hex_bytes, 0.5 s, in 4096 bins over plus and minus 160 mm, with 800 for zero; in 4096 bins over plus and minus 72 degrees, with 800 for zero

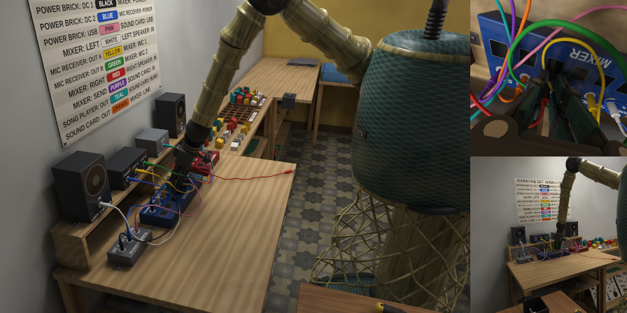R -203 680 1117, -37 92 11, -27 1 -96, 12. Base. Camera 762, 1 46 89, 100 -2 0

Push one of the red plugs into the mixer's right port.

8237FD857800800800FF3800800800
